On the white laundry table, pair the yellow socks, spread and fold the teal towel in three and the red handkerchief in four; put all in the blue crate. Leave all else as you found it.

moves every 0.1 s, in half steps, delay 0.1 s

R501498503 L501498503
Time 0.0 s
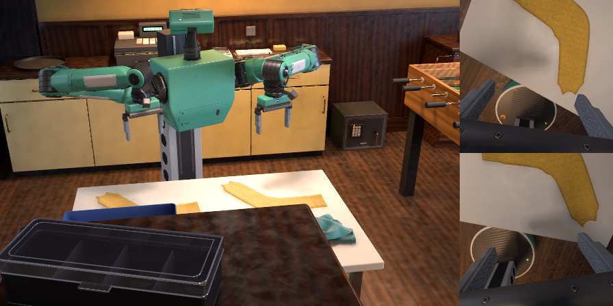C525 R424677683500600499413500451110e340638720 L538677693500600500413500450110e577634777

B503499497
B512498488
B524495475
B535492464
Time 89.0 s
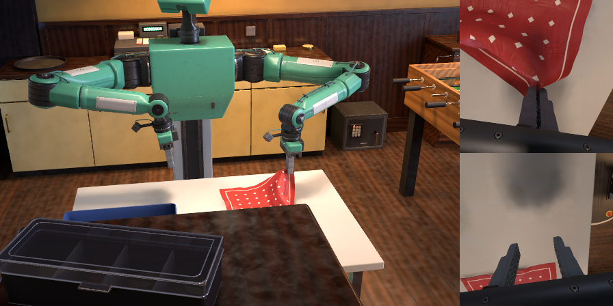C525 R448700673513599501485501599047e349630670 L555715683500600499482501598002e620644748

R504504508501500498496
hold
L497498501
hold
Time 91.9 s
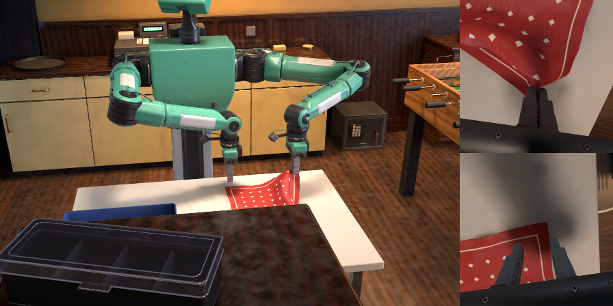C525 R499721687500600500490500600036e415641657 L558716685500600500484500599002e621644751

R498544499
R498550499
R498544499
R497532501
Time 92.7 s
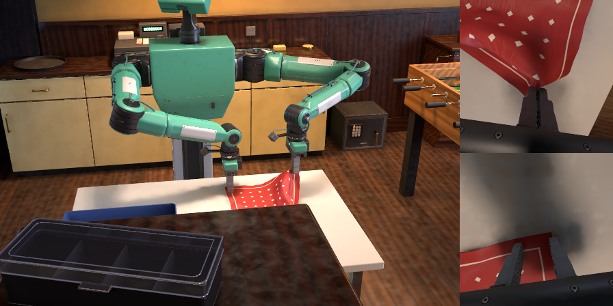C525 R499733687500600499490501600036e416648658 L558716685500600500484501599002e621644751

R497506501502500501490
R499504497
R498504493500500500490
R498502493500500500490
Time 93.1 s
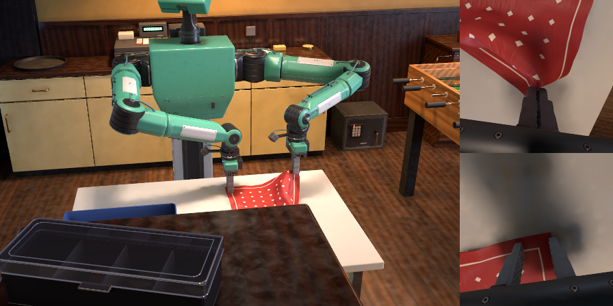C525 R499733686500600500490500600026e416648658 L558716685500600500484500599002e621644751

R498502493500500500490
R498504493502500501493
R497504491502500501492
R497502491500500500500
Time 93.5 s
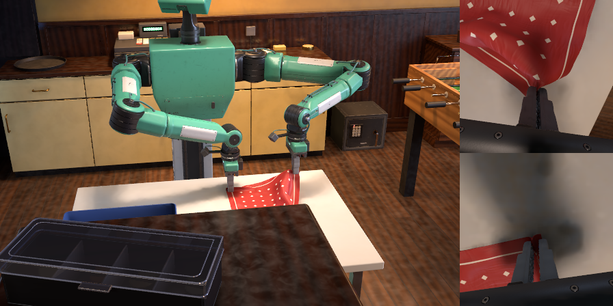C525 R499733685499600500490500600008e416648658 L558716685500600500484500599002e621644751

R499502491500500500495
R497504495
hold
hold
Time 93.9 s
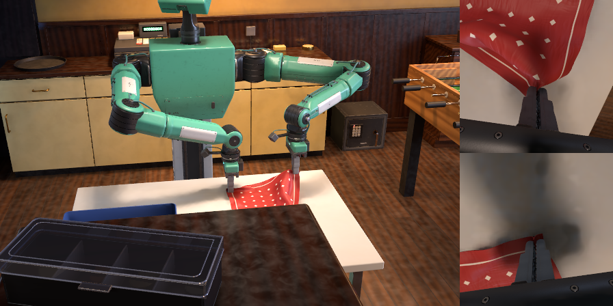C525 R499733683499600500490500599002e415648657 L558716685500600500484500599002e621644751

hold
R495486496498500499507 L497488497
R492466491 L496478492
R492442485 L494468487
R491426482 L492462485
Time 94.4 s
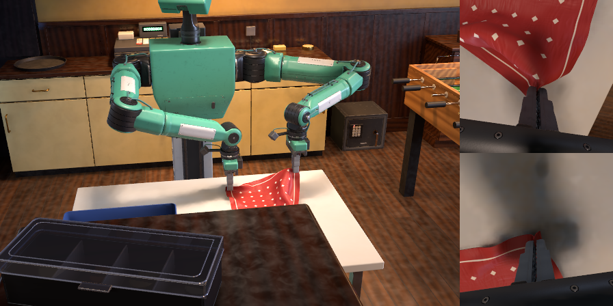C525 R498727681500600500490500600003e413644657 L558712683500600500484500599002e620643750

R488410479 L493456483
R487400475 L492450479
R486396472500498500500 L492442474
R487398470e487472502 L490438473e492476472
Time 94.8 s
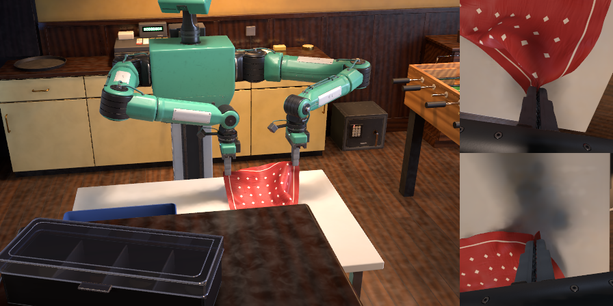C525 R497710676500600500490500599003e409636656 L557704679500600500484500599002e620641747

R485398468e473446504 L489428471
R483402463e470432507 L489422469
R484402461 L490416467
R482400460 L489408465
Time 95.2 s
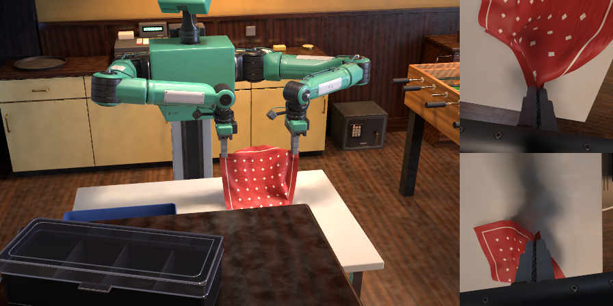C525 R494689669500600500489500599003e402624657 L555689672500600500484500599002e618636742

R480402458500498500500 L487404462e482464460
R481406456 L487406462e478458459
R479408449 L485406455e473460453
R476416439498500499500 L483416448e466462444
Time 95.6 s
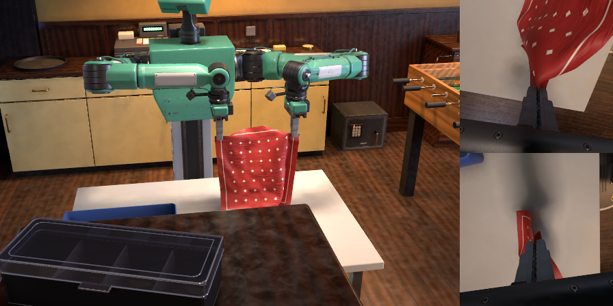C525 R490668660500600500488500599003e397615659 L553669664500600500484500599002e614629734

R470430427498498499500 L481430437
R466446417 L478446427
R465462408 L476462420
R464474406498498499500 L475474416
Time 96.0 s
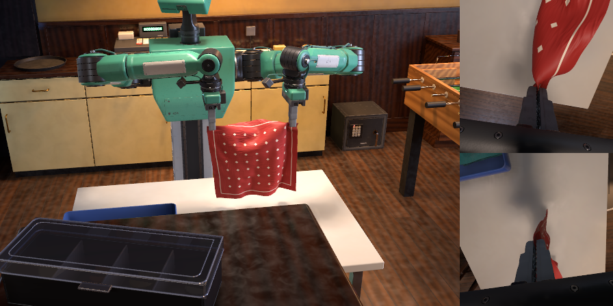C525 R483654641500600500487500599003e392610661 L549655647500600500484500599002e604621719

R464484406 L475484416
R466488406498498499500 L473490417e441484436
R468494411 L471496421
R472496413 L473498424
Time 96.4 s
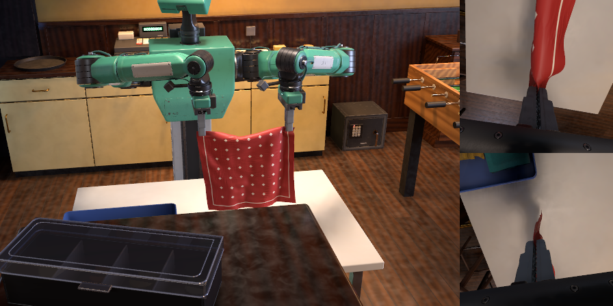C525 R477652623501600500486500599003e392611661 L544653631500600500484500599002e595619709

R475500418498498499500 L473502428
R477502425 L475502435
R480502441 L478502446
R485500457499498502500 L484502461
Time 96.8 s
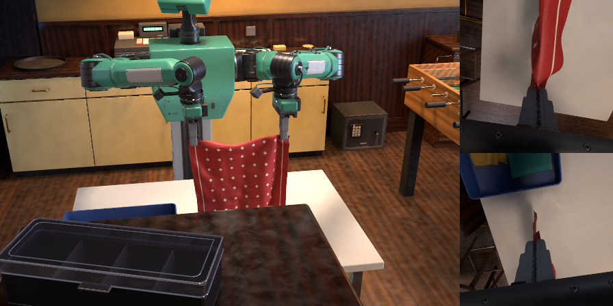C525 R471652605501600500485500599003e396613660 L539654615500600500484500599002e581618696

R490498478 L492500480
hold
R499498504498500499500
hold
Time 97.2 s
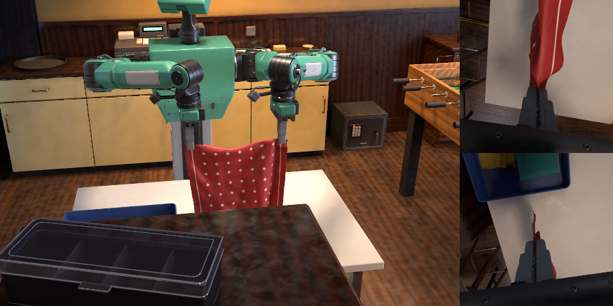C525 R470652601500600500484500599003e398613660 L538654612501600500484501599002e578618694

R499498502
hold
hold
hold
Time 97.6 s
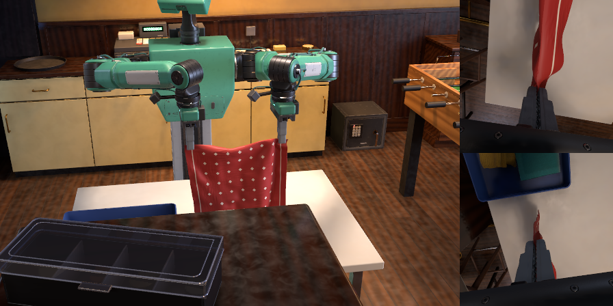C525 R470652601500600500484500599003e398613660 L538654612501600500484501599002e578618694

hold
hold
hold
hold
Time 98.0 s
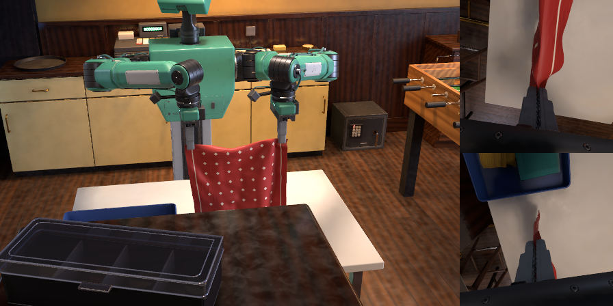C525 R470652601500600500484500599003e398613660 L538654612501600500484501599002e578618694

hold
hold
hold
hold
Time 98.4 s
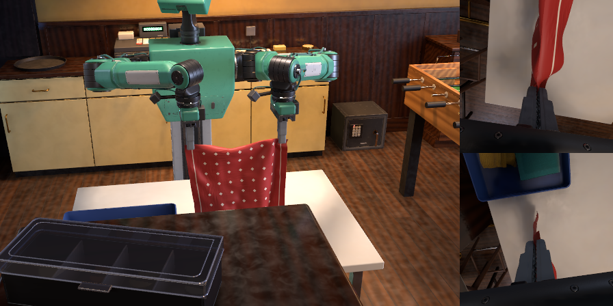C525 R470652601500600500484500599003e398613660 L538654612500600500484501599002e578618694

hold
hold
hold
R498518512 L498516512
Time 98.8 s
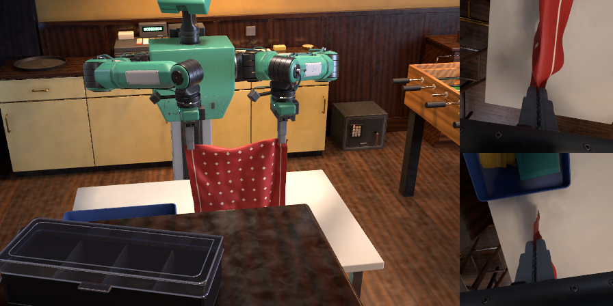C525 R470652601500600500484500599003e398613660 L538654612501600500484501599002e578618694

R496540524 L497536522e516516508
R493556540 L496554539e530524516
R490560556e459524497 L492558554e539528521
R487554571e451518501 L489550572e545528530
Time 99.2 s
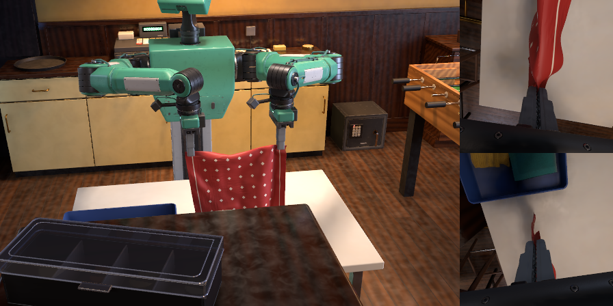C525 R470661607500600499484501599003e393617659 L537662618501600499484501599002e582621697

R486540582 L486538580e544522533
R485542584 L487542584e542526533
R486548580502500501500 L486548580e535526528
R487560576 L488558574e534528530
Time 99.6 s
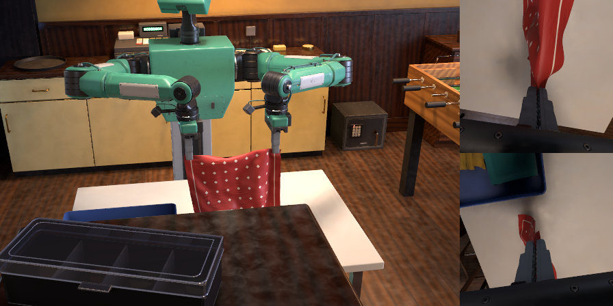C525 R467671623500600499484501599003e382619660 L535672634501600499484501599002e593626704

R487564571 L490564568e529532527
R487566571 L489566570e527534526
R487564570 L487564570e523528525
R487564571 L487564570
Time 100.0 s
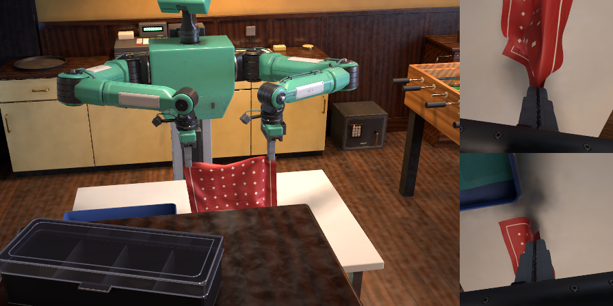C525 R465685638500600499484501599003e375625660 L533686648501600499484501599002e600632711

R487564570 L487564570
R489566570 L487566570
R487568571 L489566570
R487564570 L490564568
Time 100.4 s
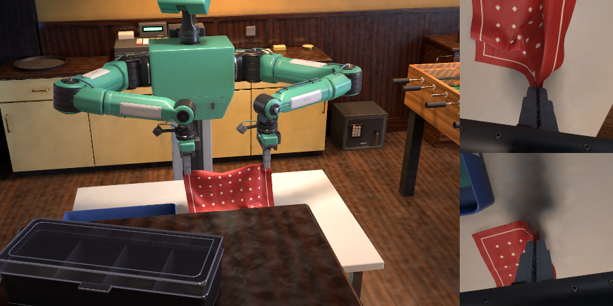C525 R463701654500600499484501599003e370633661 L530702664501600499484501599002e606639718

R487564570 L488564568
R487566570 L487566570e513528519
R487566570 L487566570e510524516
R487564570 L487564570
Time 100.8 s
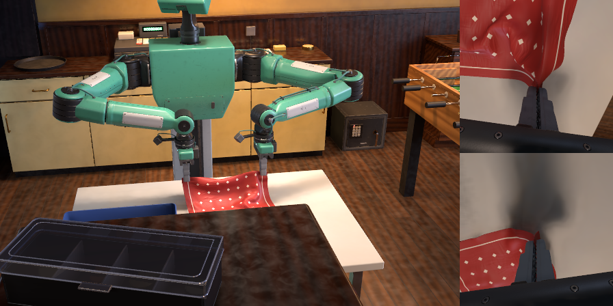C525 R461714666500600499484501599003e370639661 L528714677501600499484501599002e608644721

R488560568 L489562566
R489554564 L490556562
R489548558503500499500 L490546556
R492540550e508526501 L492538550
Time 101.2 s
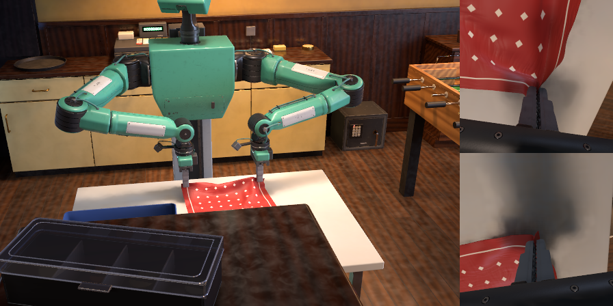C525 R458728681500600500484500599003e371649661 L526728692501600499484501599002e609652725

R493530540500500500510 L492530542500500500511
R494516525 L496516526
R496504511 L498504512
hold
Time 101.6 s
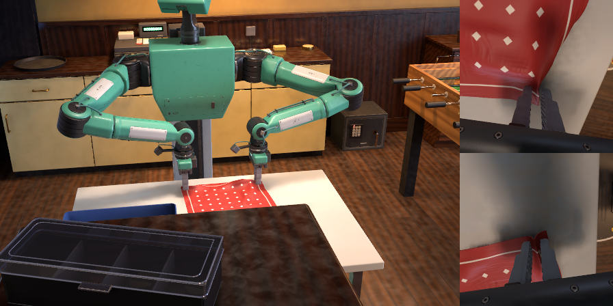C525 R457732687500600500484500599013e372652661 L525732697501600499484501599013e610655727

R498498506500500500513 L496498505500500500512
R497498509 L497498508
R497496514500500500510 L497496514500500500511
R497490514 L497488516
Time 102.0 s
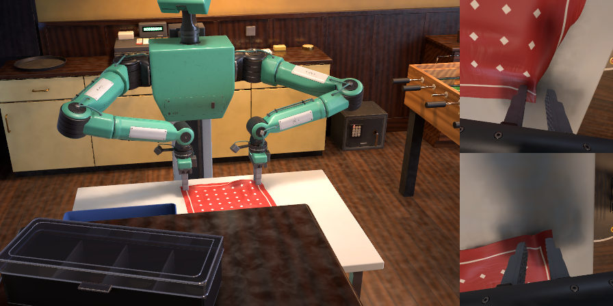C525 R457732688500600500484500599035e372652661 L525732698500600500484501599035e610655727

R496476513 L496476513
R497450503 L499450502
R501430485 L503430486
R508442450 L506440451e498460487
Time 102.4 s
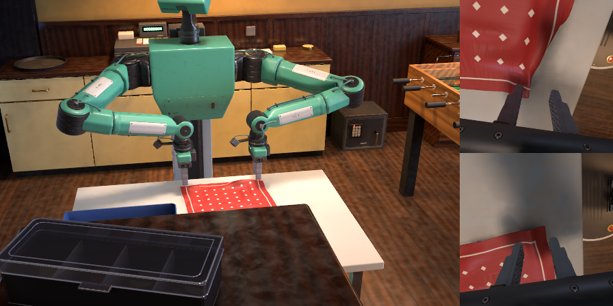C525 R457724689500600500484500599036e372649661 L525725700500600499484501599036e611653728

R513466418500500500503 L510466419500500500503
R517482398 L513482397
R518488394e503488499 L514488395
R517492398e509490497 L514490399
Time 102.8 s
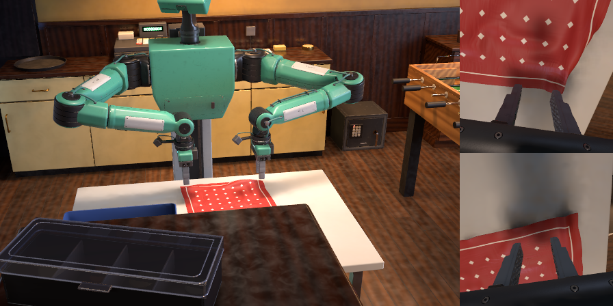C525 R460717669500600500484500599039e370642661 L528718679500600500484500599039e608647722

R514496408e514494496 L514496408
R509514435 L511514436
R506530464 L505528466
R501526490 L501526490
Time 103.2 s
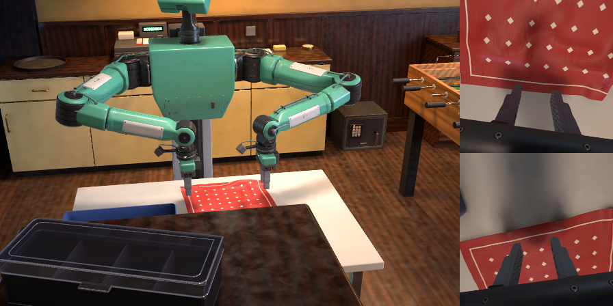C525 R462719655500600501484499599039e372642660 L530720665500600500484500599039e605646718

R500508500
hold
hold
R504498480 L504496482
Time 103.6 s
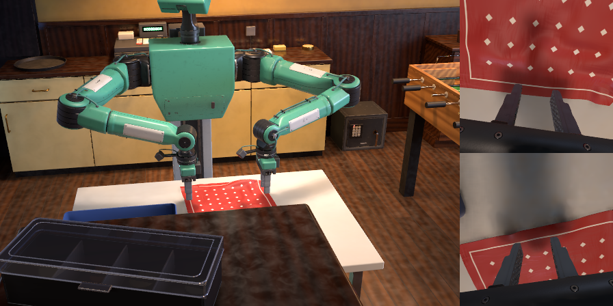C525 R463721654500600500484500599039e373644660 L530722665500600499484501599039e604648717

R511496455500498500500 L511496461500498500497
R519494430 L518494441
R523492417500496500496 L524492428500496500500
R523492411498496499500 L526490422500496500500e477492469
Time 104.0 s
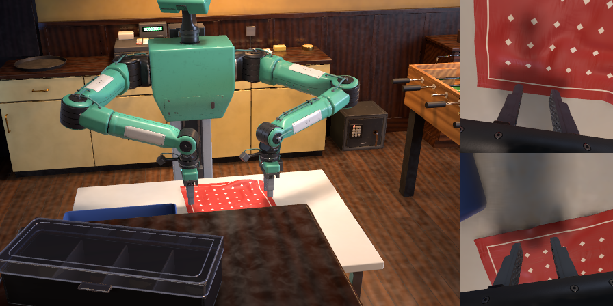C525 R466721643500600500483500599037e375644659 L533721655500600500483500599036e603648715

R523492413498496499500 L525494424500496500500
R517498430498496499500e540502492 L518500439498496499500
R512506451 L514506458498496499497
R506506477 L506504481
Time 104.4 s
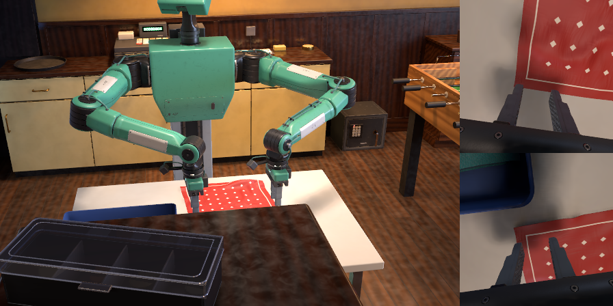C525 R470721625500600500480500598035e385645657 L538722640500600500480500598034e598648709

L502500494
L497498501
hold
hold
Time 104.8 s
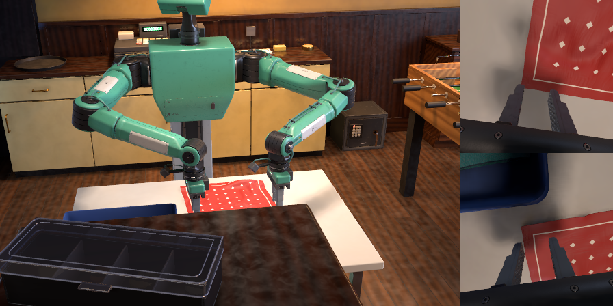C525 R470721625500600500480500598035e385645657 L539722639500600500479500598033e598648708

hold
R500512500 L499512502
R500536500 L501534503
R500550500 L504550501
R500550500 L502550501
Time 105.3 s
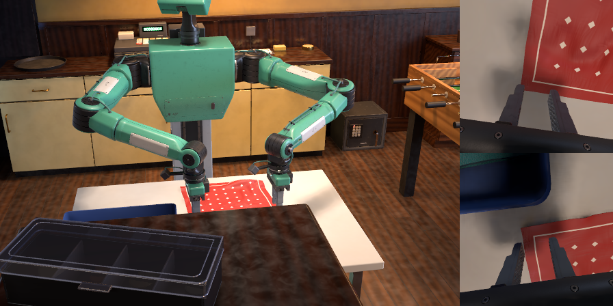C525 R471724624500600500480500598035e386647657 L539725639500600500479500598033e597650708

R497540501 L500540500
R497528501 L499528502
R497518501 L499516502
R497514503500500500497 L501512503
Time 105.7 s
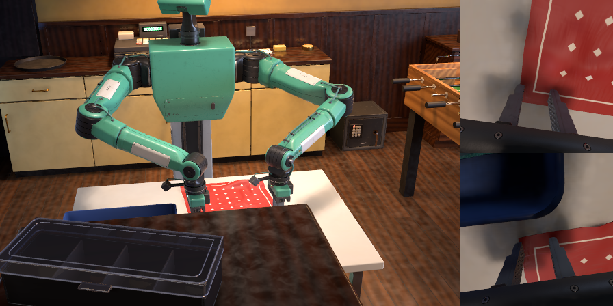C525 R471733624500600500480500598035e387651657 L539734638500600500479500598033e596654708

R497510503 L499510502
R497508501 L499508502
R497506503500500500494 L501506504500500500492
R497506508 L499506508
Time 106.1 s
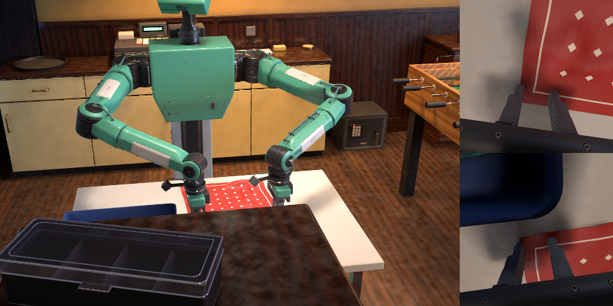C525 R471733624500600500480500598026e387652657 L539734639500600500480500598033e596654708

R496504511500500500490 L499504510500500500490
R496504513 L498504512500500500490
R494504511502500501493 L498504512500500500490
R496504511 L498504512500500500494
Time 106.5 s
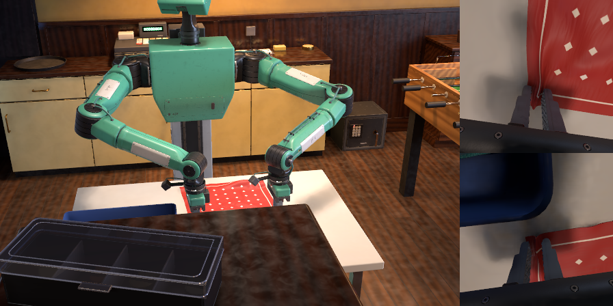C525 R471733625500600499480501598016e387652657 L539734640500600500480500598015e597654708

R496504511500500500495 L496504511500500500494
R496504513 L496504511
R496504511 L496504511
hold
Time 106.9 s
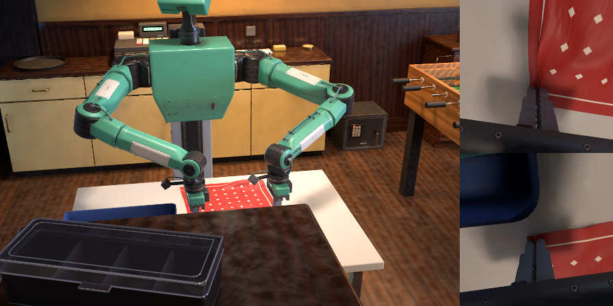C525 R470733627500600499480501598003e386651658 L539734641500600499480501598003e598654709

hold
hold
R496486511502500501507 L498486512500500500497
R495466522 L497466522
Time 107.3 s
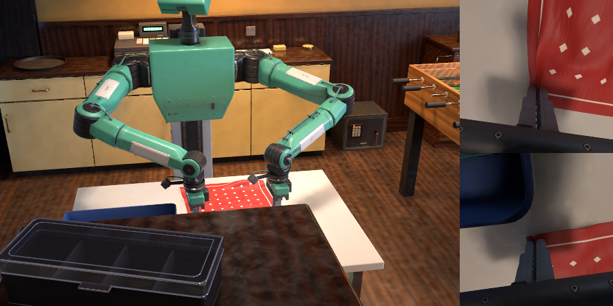C525 R470733628500600499480501598003e385651658 L539734642500600500480500598003e598654710

R493442534 L494440532
R492426544 L490424543500500500507e518462516
R490414556503500499500 L488416555
R487414563 L486416561
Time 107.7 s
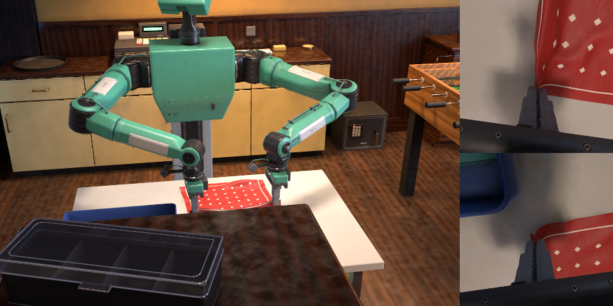C525 R469723634500600500480500598003e381646658 L538724648500600499480501598002e602649713

R486418569 L487418565
R487418571500502500500 L486418567502502501500
R486420573 L486420569
R484422573501502503500 L486420569503502499500
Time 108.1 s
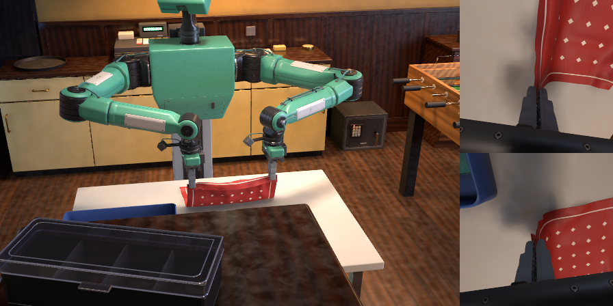C525 R467705647501600500481500598003e375636659 L535707661500600499480501598003e607642720

R486422573e487452508 L487422571e516464522
R487422571 L486422569502502501500e511460523
R486420573500502500500 L486422569
R484420573 L485420571500502500500
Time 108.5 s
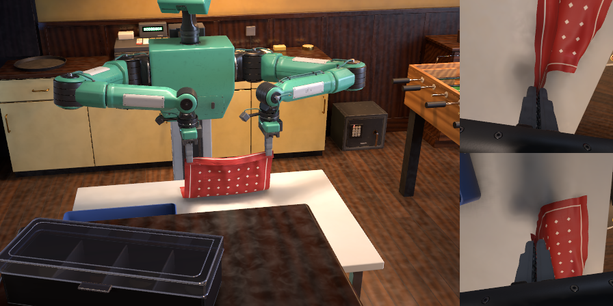C525 R464689662500600500481500598003e371626661 L532690675500600500481500598003e610635725

R484420573502502501500 L485420571
R484422573 L485420571503502499500
R486422573502502501500 L486422569
R487422571e499446515 L486422569502502501500
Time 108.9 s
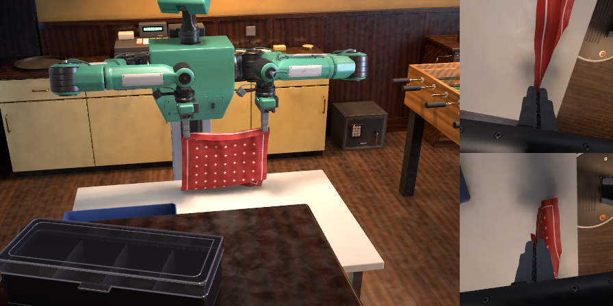C525 R461673678500600500483500599003e369617664 L530674690500600499482501598003e612628730

R488426568 L487426565
R488434561500502500500 L487432559500502500500
R489448551 L489446547
R492460537 L491460535
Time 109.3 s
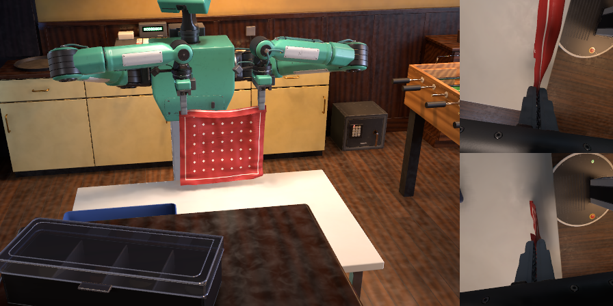C525 R459657692500600500484500599003e369606667 L527659703500600499484501599003e613620734

R496478520 L494478519
R497492508 L497490508
hold
hold
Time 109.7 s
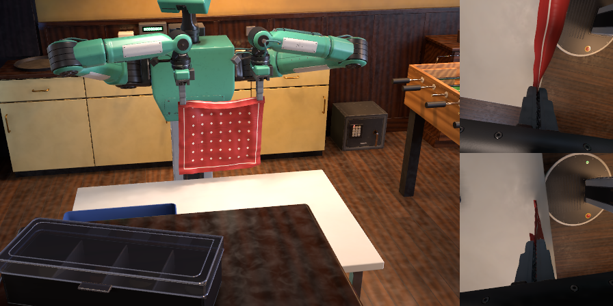C525 R458652697500600501484499599003e370602668 L526653708500600500484500599003e612618734

hold
hold
L495498503
hold
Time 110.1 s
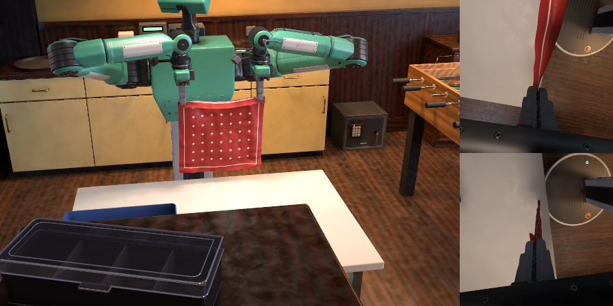C525 R458652697500600501484499599003e370602668 L526653708500600500484500599003e612618734

hold
hold
hold
hold
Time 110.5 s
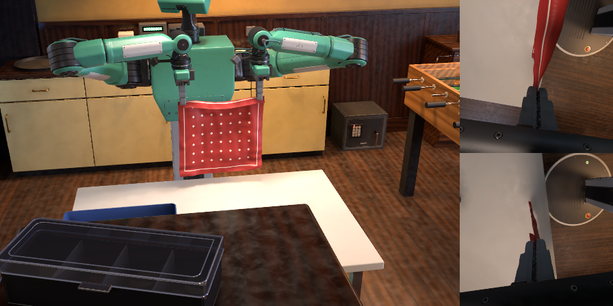C525 R458652696500600501484499599003e370602668 L526653708500600500484500599003e612617734

hold
hold
hold
hold
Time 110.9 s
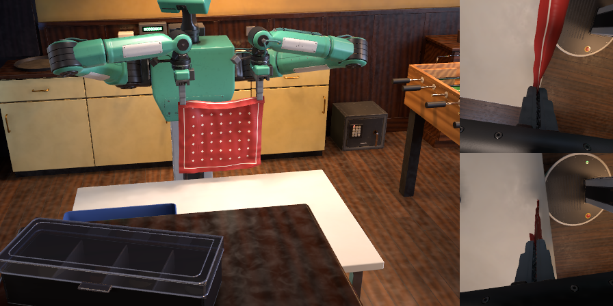C525 R458652696500600501484499599003e370602668 L526653708500600500484500599003e612617734

hold
hold
hold
hold
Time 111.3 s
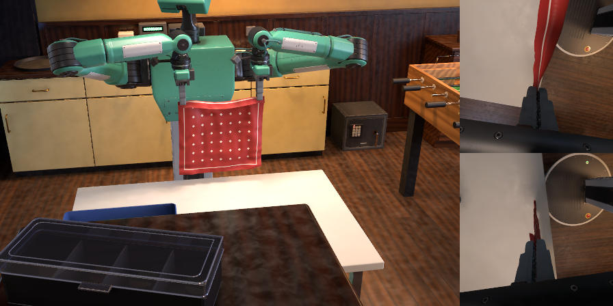C525 R458652696500600501484499599003e370602668 L526653708500600500484500599003e612617734

hold
hold
hold
hold
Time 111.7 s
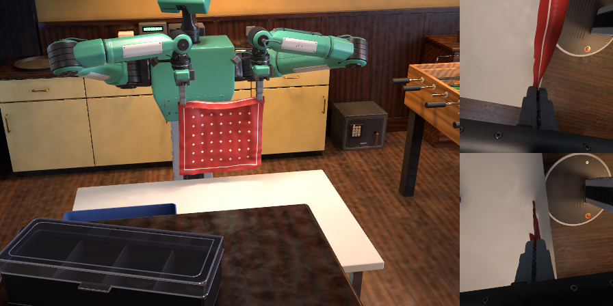C525 R458652696500600501484499599003e370602668 L526653708500600500484500599003e612617734

hold
hold
hold
hold
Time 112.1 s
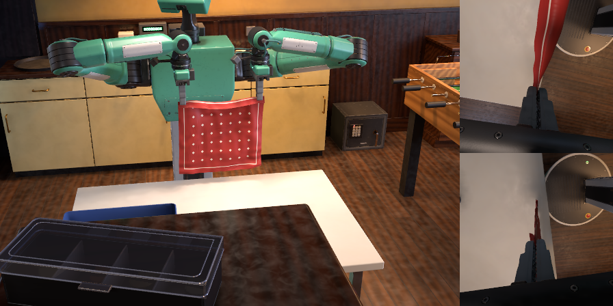C525 R458652696500600501484499599003e370602668 L526653708500600500484500599003e612617734

R500518494 L500518494e502506501
R501540484 L502540482
R505558466 L505556466
R508562452 L508558452
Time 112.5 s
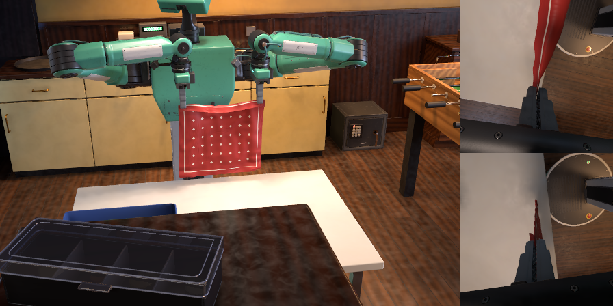C525 R458656695500600501484499599003e370605667 L526657706500600500484500599003e612619734

R509554435e497536491 L509552435
R510542425 L510542425
R511540423498500499500 L511540423
R512548426 L510546425e489518475
